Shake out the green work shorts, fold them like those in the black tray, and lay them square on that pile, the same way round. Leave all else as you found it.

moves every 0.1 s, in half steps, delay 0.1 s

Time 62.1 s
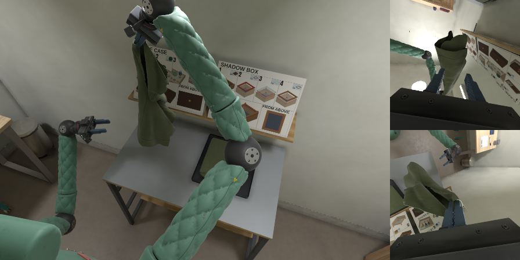C550 R454615447454581537422443526002e541657358 L396729451598482493507500600048e333824362

hold
hold
hold
hold
hold
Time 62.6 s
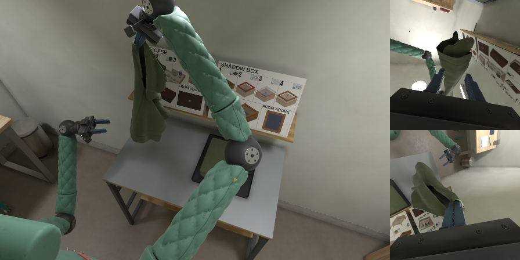C550 R454615447454581537422443526002e541657358 L396729451598482493507500600048e333824362

hold
hold
hold
hold
hold
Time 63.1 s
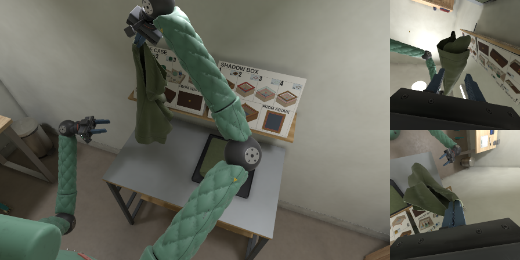C550 R454615447454581537422443526002e541657358 L396729451598482493507500600048e333824362

hold
hold
hold
hold
hold
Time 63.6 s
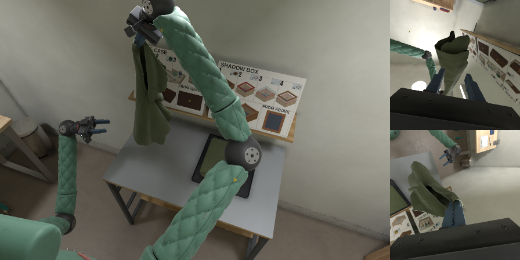C550 R454615447454581537422443526002e541657358 L396729451598482493507500600048e333824362

hold
hold
hold
hold
hold
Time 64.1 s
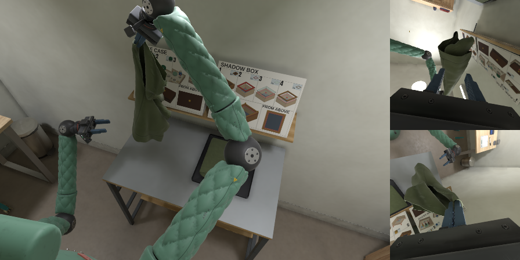C550 R454615447454581537422443526002e541657358 L396729451598482493507500600048e333824362

hold
hold
hold
hold
hold
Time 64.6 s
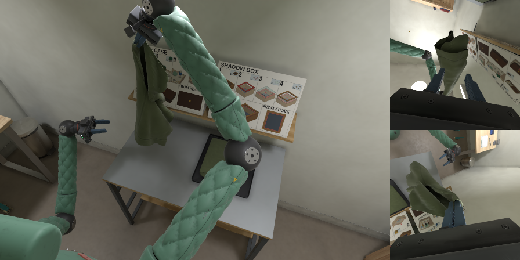C550 R454615447454581537422443526002e541657358 L396729451598482493507500600048e333824362

hold
hold
hold
hold
hold
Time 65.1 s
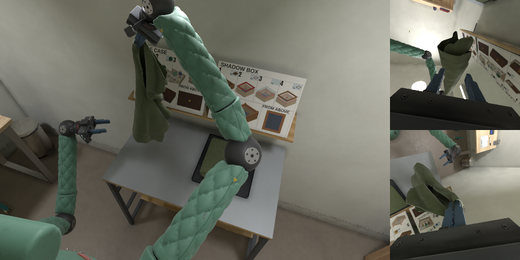C550 R454615447454581537422443526002e541657358 L396729451598482493507500600048e333824362

hold
hold
hold
hold
hold
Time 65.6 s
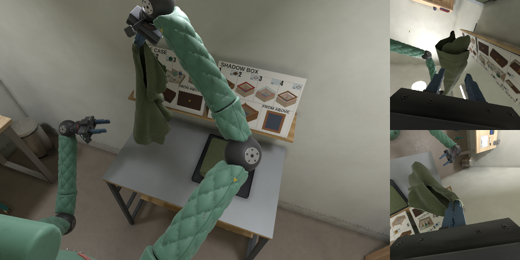C550 R454615447454581537422443526002e541657358 L396729451598482493507500600048e333824362

hold
hold
hold
hold
hold
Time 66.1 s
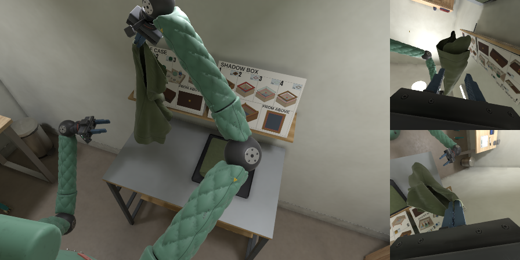C550 R454615447454581537422443526002e541657358 L396729451598482493507500600048e333824362

hold
hold
hold
hold
hold
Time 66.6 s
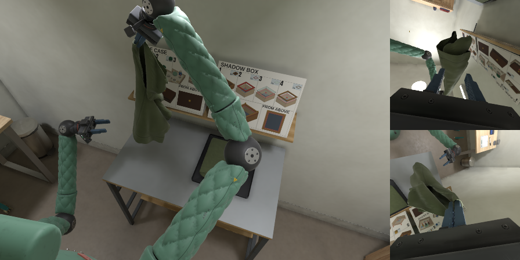C550 R454615447454581537422443526002e541657358 L396729451598482493507500600048e333824362

hold
hold
hold
hold
hold
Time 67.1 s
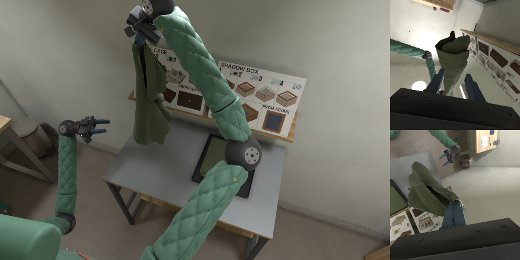C550 R454615447454581537422443526002e541657358 L396729451598482493507500600048e333824362

hold
hold
hold
hold
hold
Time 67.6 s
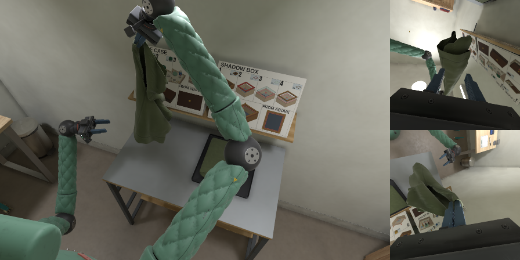C550 R454615447454581537422443526002e541657358 L396729451598482493507500600048e333824362

hold
hold
hold
hold
hold
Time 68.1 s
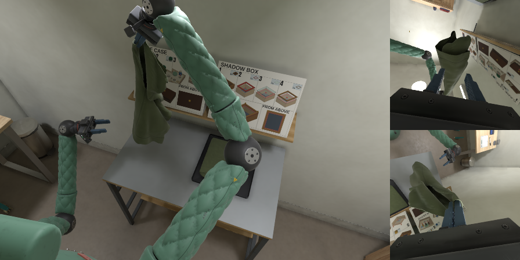C550 R454615447454581537422443526002e541657358 L396729451598482493507500600048e333824362

hold
hold
hold
hold
hold
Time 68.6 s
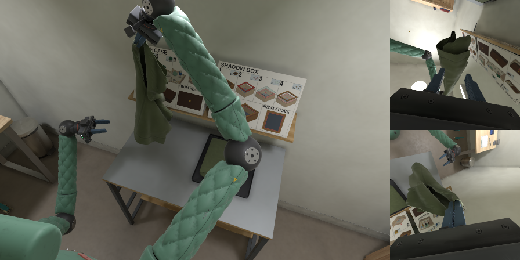C550 R454615447454581537422443526002e541657358 L396729451598482493507500600048e333824362

hold
hold
hold
hold
hold
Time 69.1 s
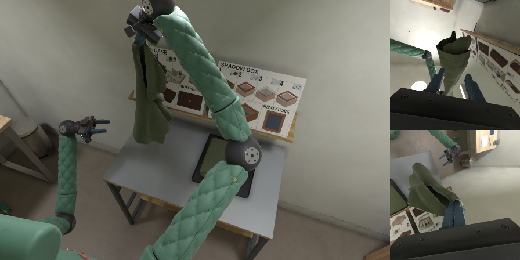C550 R454615447454581537422443526002e541657358 L396729451598482493507500600048e333824362

hold
hold
hold
hold
hold
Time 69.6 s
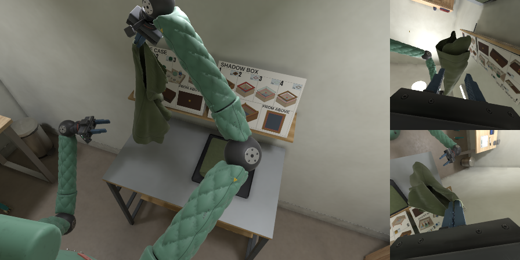C550 R454615447454581537422443526002e541657358 L396729451598482493507500600048e333824362

hold
hold
hold
hold
hold
